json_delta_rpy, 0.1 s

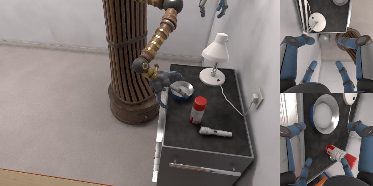R 779 -275 1073, 37 56 -74, 89 2 46, 163, tips 0 -91 179, 92 0 179, 0 92 179, -92 0 179. L 634 96 1390, 3 1 -100, -4 -100 -1, 101, tips 0 60 179, 60 0 179, 0 -60 179, -61 0 179. Camera 1356 -938 2005, -54 40 -74, 59 80 0

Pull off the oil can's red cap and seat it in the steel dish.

{"right": {"position": {"x": 8.3, "y": -8.7, "z": 2.1}, "rotation": {"roll": 3.6, "pitch": -2.4, "yaw": -0.1}}, "left": {"position": {"x": -1.7, "y": -21.4, "z": -8.9}, "rotation": {"roll": 0.6, "pitch": -0.9, "yaw": -1.4}}}
